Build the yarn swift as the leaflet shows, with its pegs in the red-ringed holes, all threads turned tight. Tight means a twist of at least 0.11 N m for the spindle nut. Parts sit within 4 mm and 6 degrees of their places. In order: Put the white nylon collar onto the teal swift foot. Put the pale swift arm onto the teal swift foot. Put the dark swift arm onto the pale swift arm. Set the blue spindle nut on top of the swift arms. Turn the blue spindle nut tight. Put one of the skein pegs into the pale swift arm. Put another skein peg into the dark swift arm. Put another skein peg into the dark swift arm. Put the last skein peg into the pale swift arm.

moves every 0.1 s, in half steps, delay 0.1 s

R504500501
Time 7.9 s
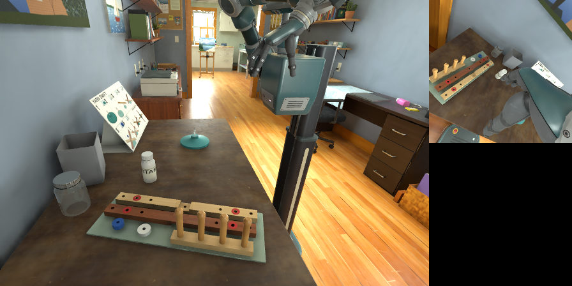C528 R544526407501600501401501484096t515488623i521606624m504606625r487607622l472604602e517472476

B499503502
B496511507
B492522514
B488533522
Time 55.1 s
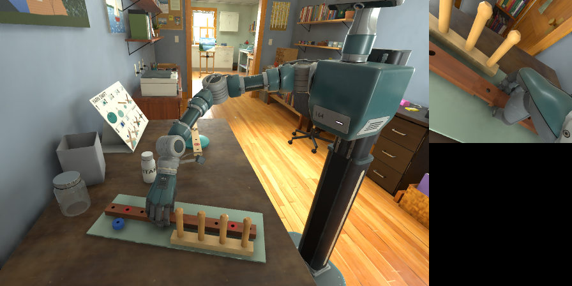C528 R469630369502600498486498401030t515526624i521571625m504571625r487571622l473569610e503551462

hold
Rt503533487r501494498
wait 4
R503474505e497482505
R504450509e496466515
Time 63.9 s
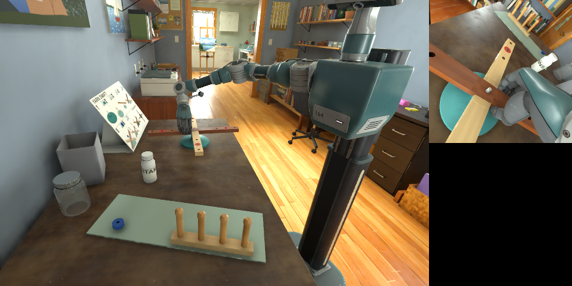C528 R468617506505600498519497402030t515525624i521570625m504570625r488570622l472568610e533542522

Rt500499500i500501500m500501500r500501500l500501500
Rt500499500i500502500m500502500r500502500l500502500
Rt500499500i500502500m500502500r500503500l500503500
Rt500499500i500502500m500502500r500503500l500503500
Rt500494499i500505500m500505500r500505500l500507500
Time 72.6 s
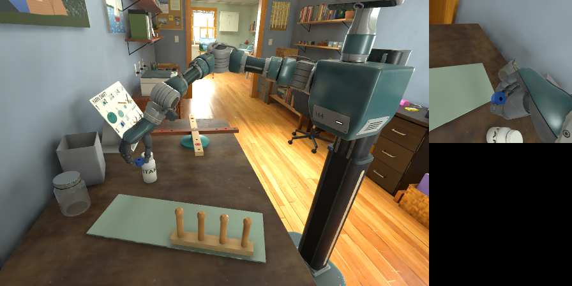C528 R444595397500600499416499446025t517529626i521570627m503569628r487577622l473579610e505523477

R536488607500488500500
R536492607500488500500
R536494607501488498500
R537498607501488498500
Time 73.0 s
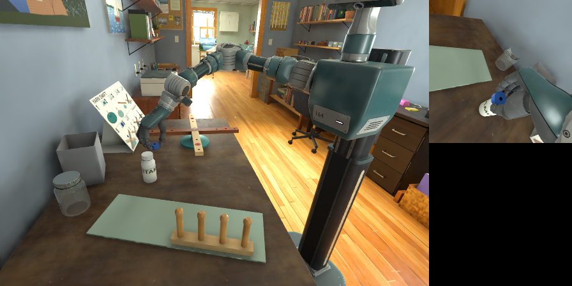C528 R451592420500600498421499439025t517529626i521570627m503569628r487577622l473579610e515523500

R537500607500488500500
R536500607500490500500
R536500607501490498500
R536502607502488499500
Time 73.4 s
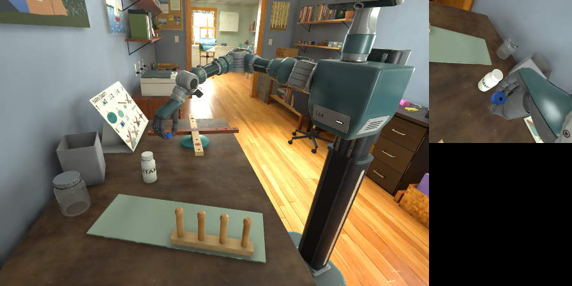C528 R457592441500600498425499434025t517529626i521570627m503569628r487577622l473579610e530529519

R536506607502488499500
R536506607500488500500
R536506607500488500500
R536508607500490500500e572532532
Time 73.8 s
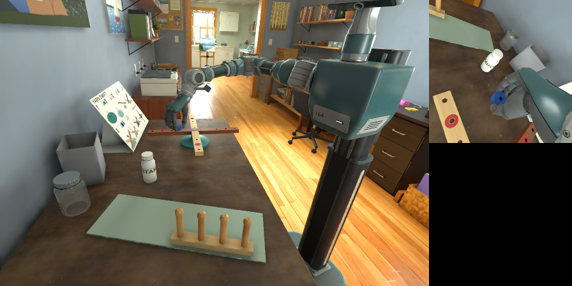C528 R465593467500600498432499427025t517529626i521570627m503569628r487577622l473579610e546535531

R536512605501490498500e566538524
R536516605501490498500e563532521
R534518604500490500500e554526515
R535528601502492501500
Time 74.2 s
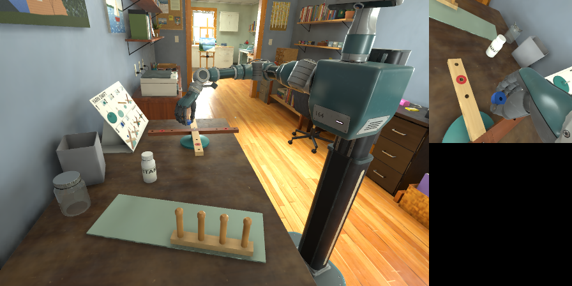C528 R472596490500600498437499422025t517529626i521570627m503569628r487577622l473579610e561542537

R530532589502494501500
R522538564502494499500
R513536535
R507522512
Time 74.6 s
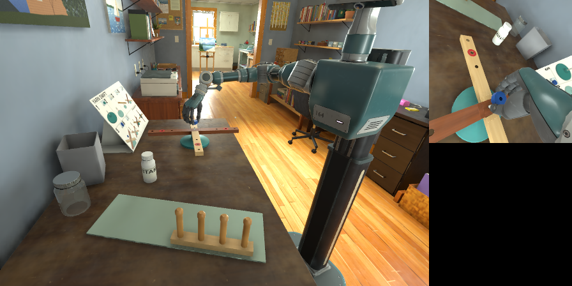C528 R477602506500600498441499419025t517529626i521570627m503569628r487577622l473579610e569546538

R503506503
hold
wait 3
R501498496
R499498496
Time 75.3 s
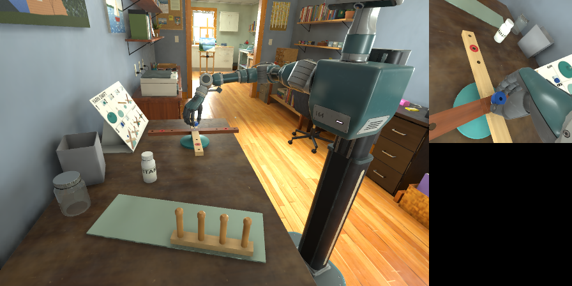C528 R477605508501600499441499419025t517529626i521570627m503569628r487577622l473579610e570546538

hold
hold
hold
R502502499504500507500
R504504501509500513500
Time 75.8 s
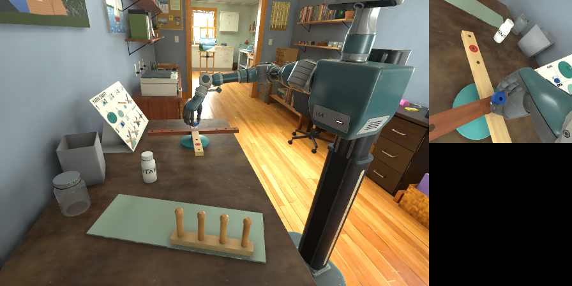C528 R477605508501600499441499419025t517529626i521570627m503569628r487577622l473579610e569546538

R504504501
R502504499
hold
hold
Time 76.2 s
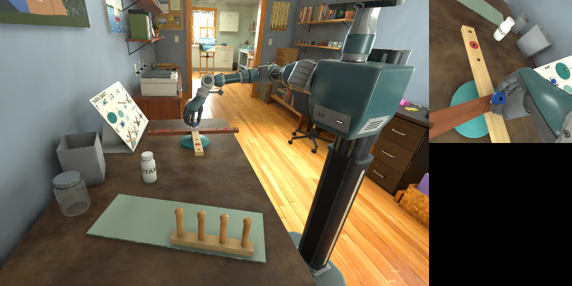C528 R477607508495600503441499419025t517529626i521570627m503569628r487577622l473579610e572547539

hold
R502500499
R502504499
R502506499
R502506499
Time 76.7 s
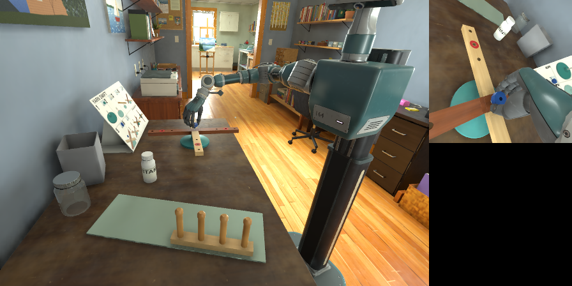C528 R477607508495600503441499419025t517529626i521570627m503569628r487577622l473579610e571546539

R502504499
R502504499
hold
hold
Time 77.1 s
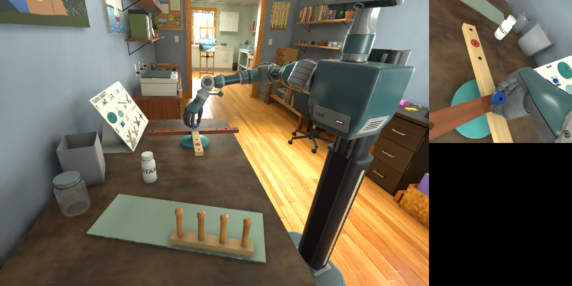C528 R477609508495600503441499419025t517529626i521570627m503569628r487577622l473579610e571546539

hold
R502502499
R502506499500502500500
R502504499500518500500
R501500496500536500500e520504503
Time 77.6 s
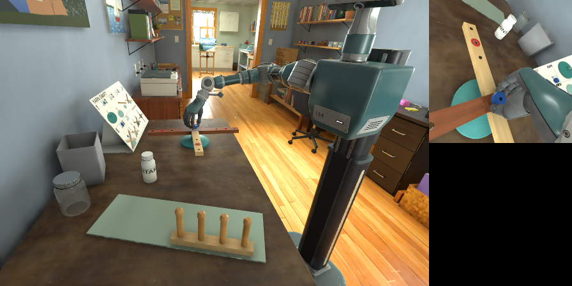C528 R477610508495600503441499419025t517529626i521570627m503569628r487577622l473579610e571546539

R503500497502544501500
R503500497502544501500
R501500498500544500500
R501500498500546500500
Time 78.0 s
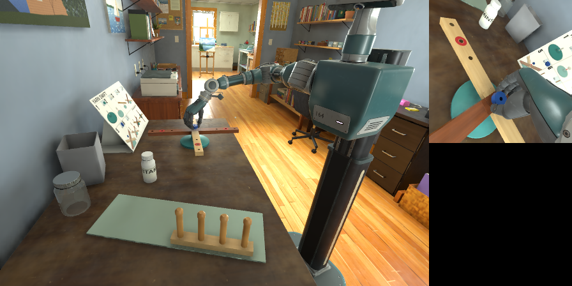C528 R477610508496600505420500439025t516529626i521570627m503570628r487577622l473579610e575546539

R501500498500546500500e510500501
R501500498500542500500
R501500498500526500500
R502500499500510500500
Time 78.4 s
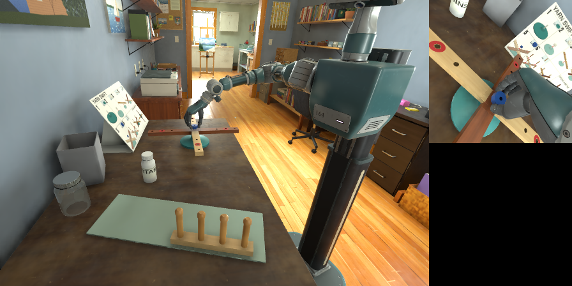C528 R477610508498600505405500468025t516529626i522570627m503570628r487577622l473579610e577545540

hold
hold
Rt496493499i500503500m500503500
Rt496483498i500506500m500506500
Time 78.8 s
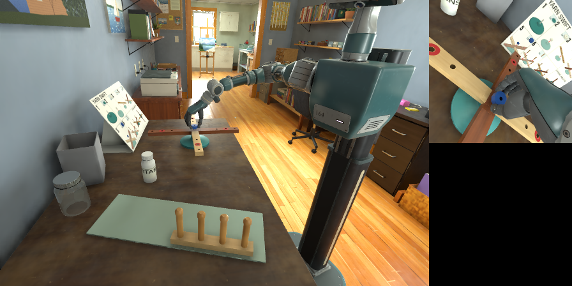C528 R477610508498600505404500472025t516530626i522570627m503570628r487577622l473579610e578545540

Rt496482498i500507500m500507500
Rt497479497
Rt498495499i500500499m500500499
Rt499504500m500498498
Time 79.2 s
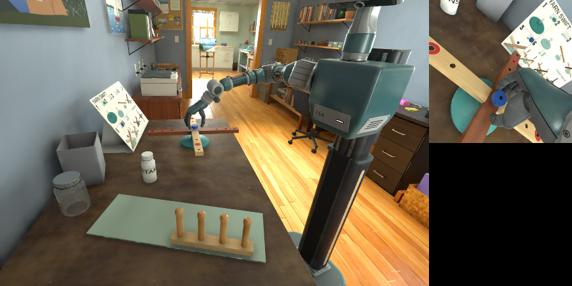C528 R477610508499600505404500472050t512512624i522577627m503577628r487577622l473579610e578545540

Rt500510501
hold
Rt500505500i499500499m500500499
hold
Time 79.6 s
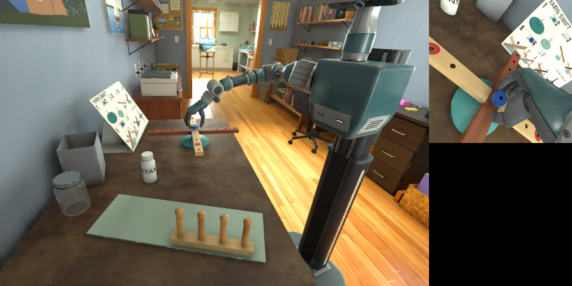C528 R477610508499600505404500472043t512517625i522575626m503575626r487577622l473579610e578545540

hold
hold
R489498495t504502500i500498500m501499500r500497500l500499500
R478498490t504505500l500497500
R478498475t503501500m500499500l500500499
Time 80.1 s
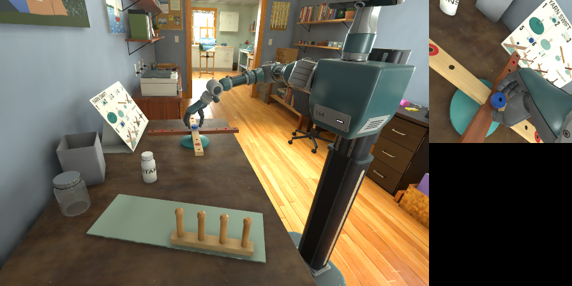C528 R476610508499600505404500472041t512519624i521575625m504574625r487576622l473579610e577545540

R483498464l500498500
R472498466t501505499l500499500
R458498480t501508499l500498500
R457498507t499510499
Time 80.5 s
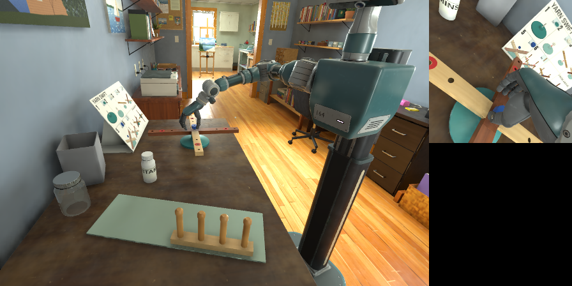C528 R472610502499600505404500472045t517514625i521573625m504574625r487574622l473577609e570543539

R467500529t496508499
R491500543t494504499
R515500545t494500500e523510506
R537500531t496497501e541518509
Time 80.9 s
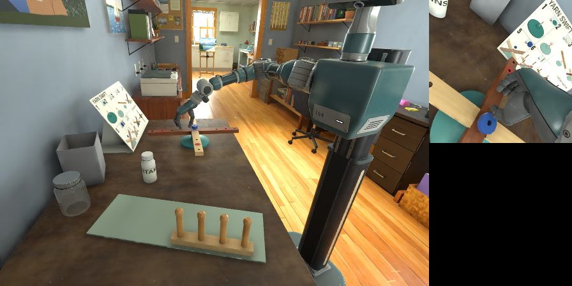C528 R464610507499600505404500472031t515528623i521573625m504574625r487574622l473576609e564541538

R549502509t499494501
R546500483t502491502
R535502464t505491502
R509500451t508494501
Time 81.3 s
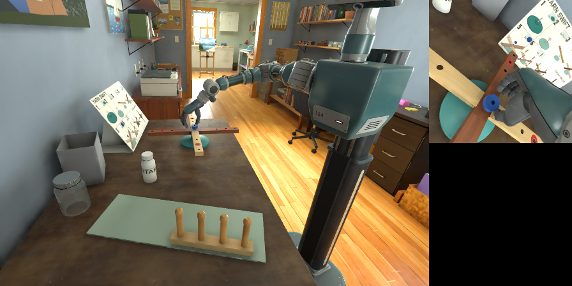C528 R473610509499600505404500472038t507520624i521573625m504574625r487574622l473576609e573544539

R486498453t509500501
R465498470t507504500
R454500494t504508500
R462502519t500508499
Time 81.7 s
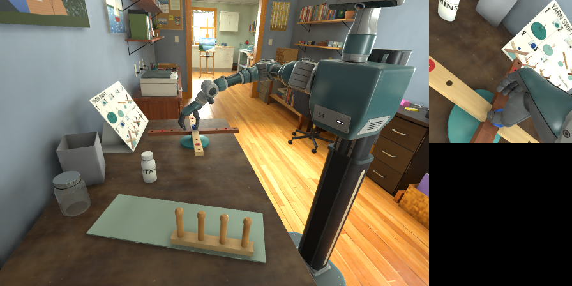C528 R469610501499600505404500472044t519514625i521573625m504574625r487574622l473576609e568542538

R479500538t497507499
R505500545t494503499e515508504
R528502541t493499500e535518507
R546502523t493494501e544518508
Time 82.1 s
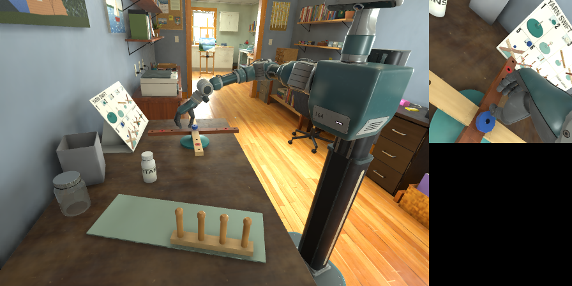C528 R464610507498600505404500472031t520528623i521573625m504574625r487574622l473576609e565542538

R552504498t496489502e544510508
R543504472t500487502
R525502455t506489502
R496498451t508495501
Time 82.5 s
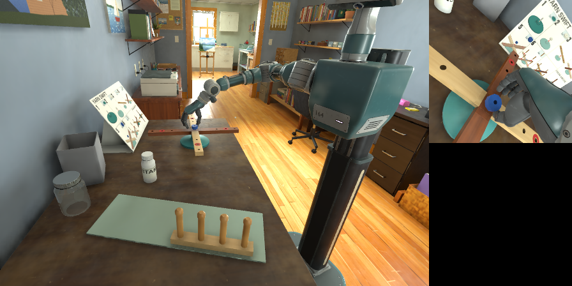C528 R473611508499600505404500472041t508517624i521573625m504573625r487574622l473576609e573544539

R475500460t508501500
R460500481t506506500
R457500505t503509499
R469500529t499510499
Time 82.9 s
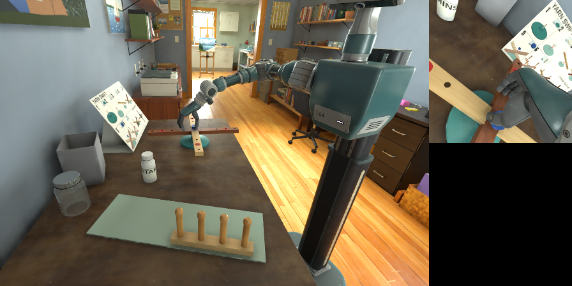C528 R468610501499600505404500472045t520513625i521573625m504574625r487574622l473576609e567542538

R488500544t495508499
R515500543t493503500
R538502535t492498501e543516509
R551502512t493492502e549520509
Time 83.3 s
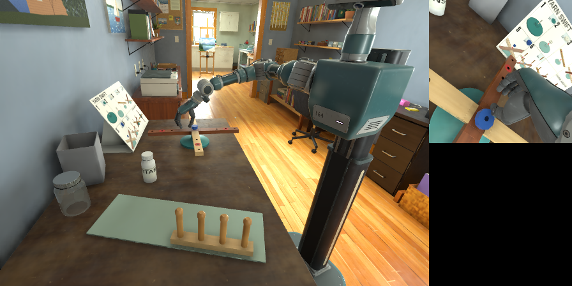C528 R465610509498600505404500472027t517531622i521573625m504574625r487574622l473576609e565542538

R551504487t497487502
R535502462t502487502
R512500449t506491501
R483500454t508497501
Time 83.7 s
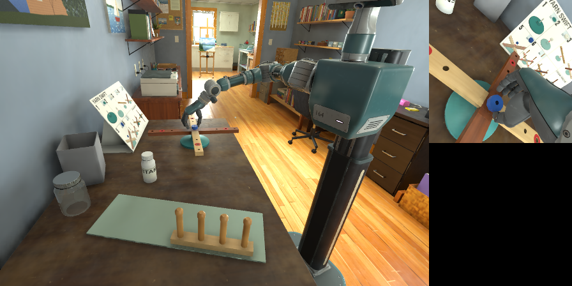C528 R474611507499600505404500472043t508516624i521573625m504573625r487574622l473576609e574544540

R465500468t507503500
R458500495t505508500
R460500518t501511500
R479500538t497510499
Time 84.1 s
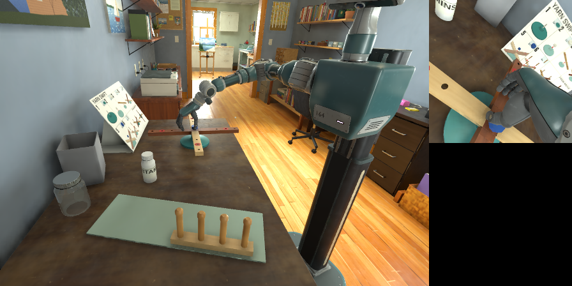C528 R468611501499600505404500472046t520512625i521573625m504574625r487574622l473576609e566542538

R502502546t493506499
R528502541t492501500
R545502525t492495501e545516510
R552502498t495490502e544518508
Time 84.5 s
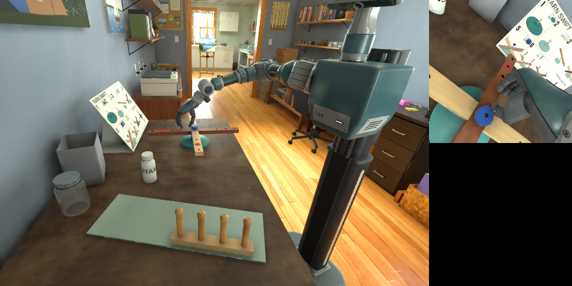C528 R465611509498600505404500472028t517531623i521573625m504573625r487574622l473576609e567542538

R546502475t500487502
R528500474t505489501
Rt508495501
Rt507499500
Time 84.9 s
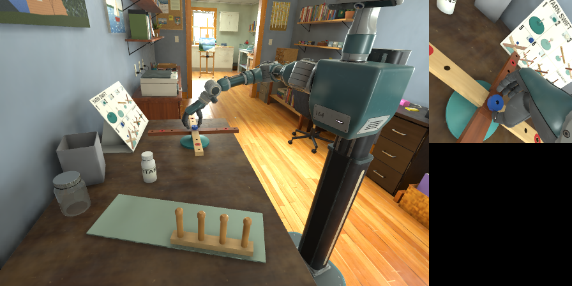C528 R474611508498600505404500472041t509517624i521573625m504573625r487574622l473576609e574544540

Rt505501500
R502500499t503503500
Rt502504500
R503500497t501505500
Rt501505500
Rt501506500
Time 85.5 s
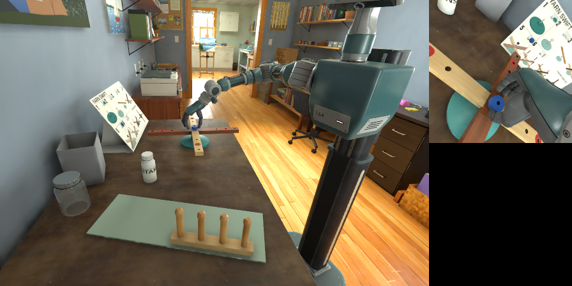C528 R474611507499600505404500472042t516516625i521573625m504573625r487574622l473576609e574544539

hold
Rt500506499
Rt500507499
R500500485500494500500
R496500468500482500500t500507499
R487500457499472502500t501508499
R473500462501470502500
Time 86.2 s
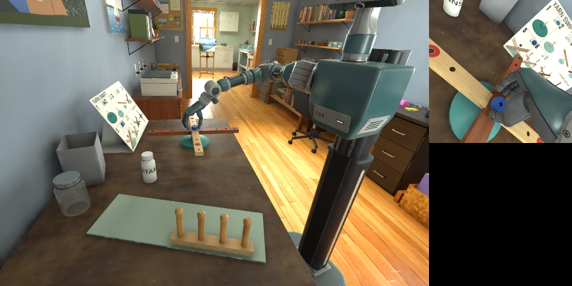C528 R474611505499600505406500467041t515517625i521573625m504573625r487574622l473576609e573544539

R464500478502470501500t499509499
R465500499500470500500
R475500516500470500500t496502500
R490500528500470500500t497499500
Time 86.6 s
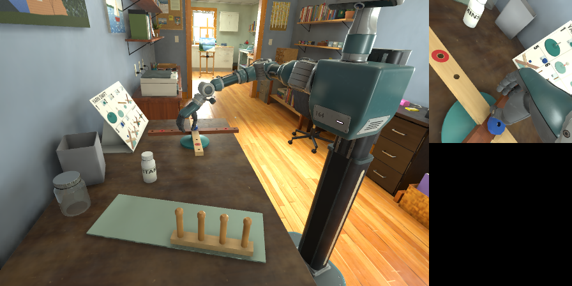C528 R468612500497600505415500447032t517527624i521573625m504574625r487574622l473576609e564541538

R510500532500470500500t497496500
R528500528499470502500t498493501e514514504
R541500517500470500500t499490501e526522505
R553502504501470498500t502486502e529518506
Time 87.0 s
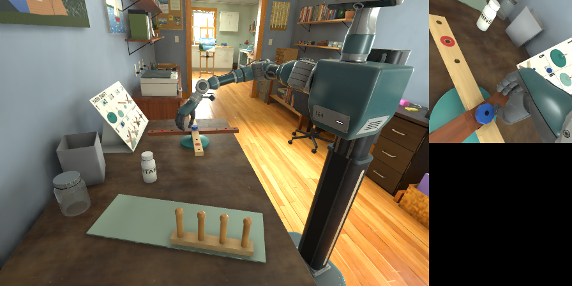C528 R467611505495600504429499430026t512532622i521573625m504573625r487574622l473576609e563542537

R549504496497476497500t506485502
R542510505492488490500t510483503
R528506505492498490500t514490502
R512502503t506500501
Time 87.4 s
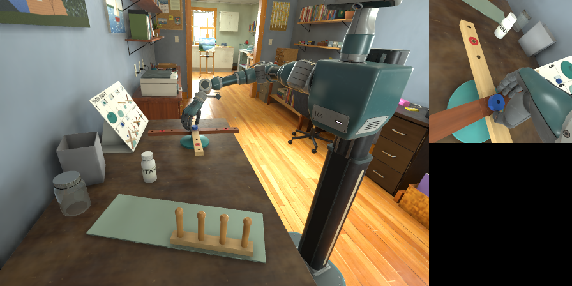C528 R475612507497600501442499419042t512517624i521573625m504573625r487574622l473576609e568545538

Rt501505500
R502500501500500500500t499506500
Rt498505500
hold
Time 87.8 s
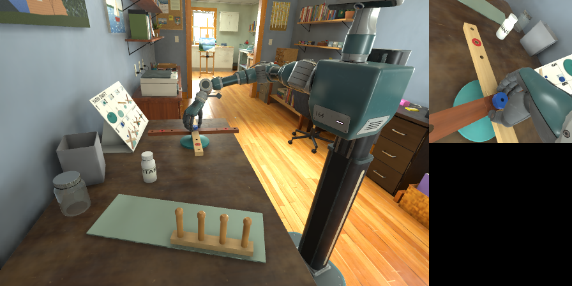C528 R477612507499600499441499419041t516517625i521573625m504573625r487574622l473576609e568545538

Rt499506500i500495500m500494500r500494500l500494500
Rt500510500i500490500m500489500l500489500
Rt500506499i500498500m500499500r500494499l500494500
Rt501516496i500494499m500498499r500496499l500497500
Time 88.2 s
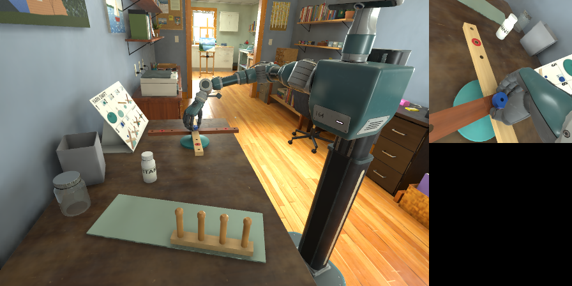C528 R477612508499600499441499419031t515523625i521569625m504569626r487569622l473570609e568545538

Rt503528490i500488496m501495497
Rt504535486i500483494m501490496r500498500
R501498496500508500500t503532487
R499498496500524500500t503533487i499481494m500488496r500497500l500498500
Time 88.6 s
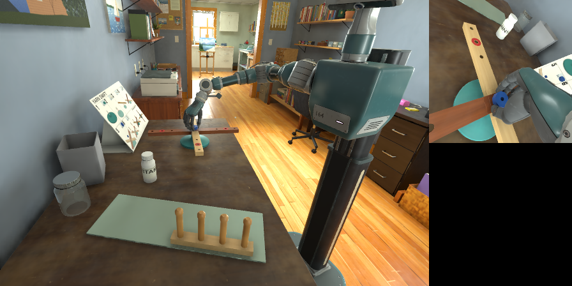C528 R477612508499600499441499419025t516528624i521567625m504569625r487566621l473567609e568545538

R499498496500534500500
R499498496500538500500t505533486
R499498498500538500500
R496498499502540501500
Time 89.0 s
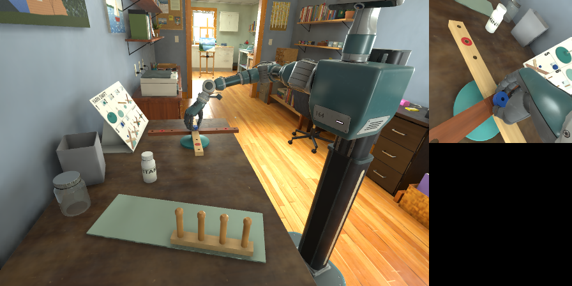C528 R477613507500600499426499433025t511528624i522566625m503569625r487563621l473566609e572544539

R496496499502540501500t510534486i498483494
R496496499499540502500e510494503
R496496499499532502500
Rt512534486
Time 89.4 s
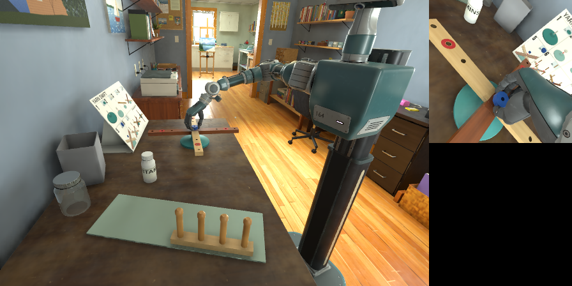C528 R477613507500600499410500456025t510528624i523566625m503569625r487563621l473566609e575542540

hold
Rt515534486m501487496
hold
Rt508491500i500509500m500510500r500510500l500513500
Rt513481500i499507499m499509499
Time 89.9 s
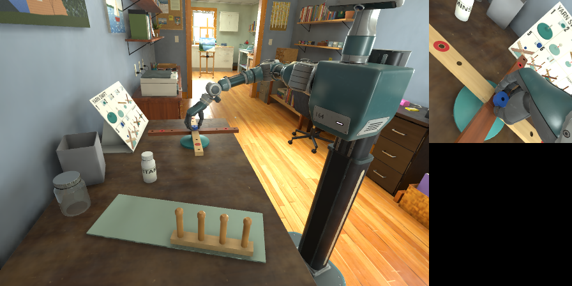C528 R477613507500600499408500461024t510528624i523565625m504569625r487563621l473566609e575542540

Rt513480500i499507499r500510500
Rt504486500i499509500m499504500r500507500
Rt495498500i500505501m500500501l500501500
Rt493506500i500503501m501499500
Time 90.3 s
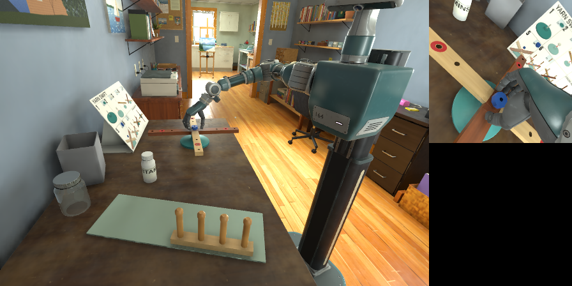C528 R476612507500600499408499462052t522509624i522574624m503578625r487574621l473578609e575542540

Rt495507501i499499501
Rt498506500m501499500
Rt499503500
hold
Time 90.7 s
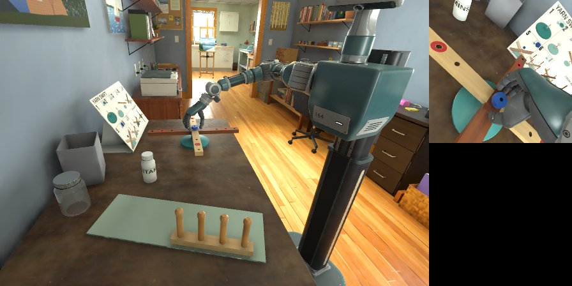C528 R476612507500600499407499462047t516515624i521577625m504577625r487577621l473579609e575542540

hold
R502500499500472500500
R504500499500444500500e483514495
R502500499500430500500
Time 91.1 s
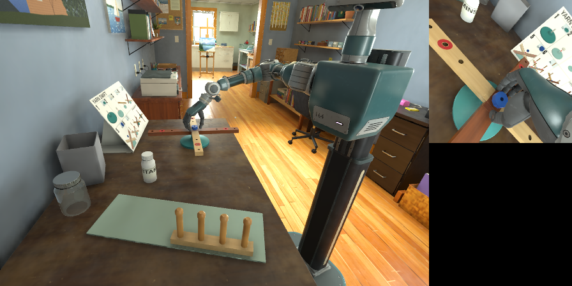C528 R476612507500600499411500455045t515517624i521576625m504577625r487577621l473579609e574542540

R503498497500428500500
R501498496499448502500
Rm500499500
R504498499500496500500
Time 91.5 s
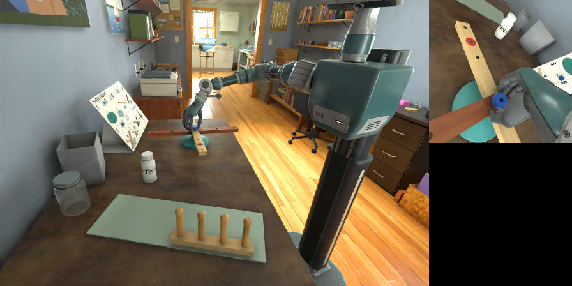C528 R476612507499600499441499419045t515517624i521577626m504577625r487577621l473579609e568544538

hold
Rt500501500i500498500m500499500r500499500l500499500
Rt500507500i500492500m500493500r500493500l500493500
Rt500511500i500488500m500488500r500488500l500489500
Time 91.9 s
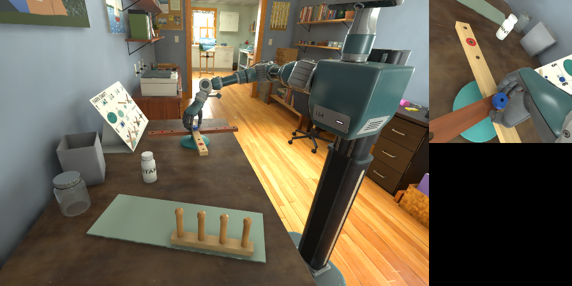C528 R477612507500600499442499419043t515517624i521576626m504575625r487576621l473578609e567544538

R502498499500512500500t500511500i500488500m500488500r500488500l500489500
R502498499500528500500t500509500i500494500m500495500r500495500l500495500
R502500499500536500500t500503499i500498499m500499499r500495500l500495500
R502500499500538500500t503517495i500491497m500495497
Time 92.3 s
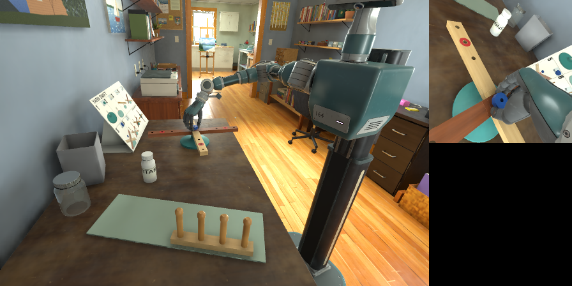C528 R476612507500600499431499427028t514524625i521566626m504567626r487565621l473567609e569544539

R500498500500538500500t504530489i499484494m500491496e522502504
R500498500502538501500t505534486i499482493m500488495
R501498498502538501500t506534486i498480493m500486495l500499500
R500496500500538500500r500498500l500498500
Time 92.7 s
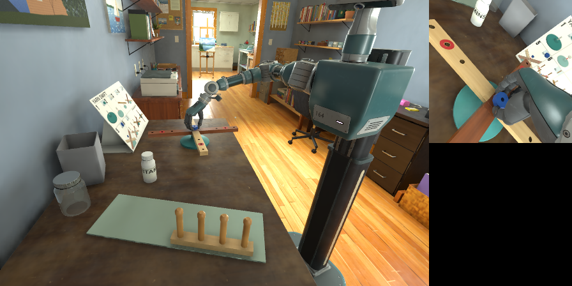C528 R477613507500600499414499448025t511527623i522565625m504568625r487561621l473564609e574543539

R498496501499526502500t510533487
Rt513533487i499482494m501485495
R497496503502504501500
Rt515531488i498484494m501486495
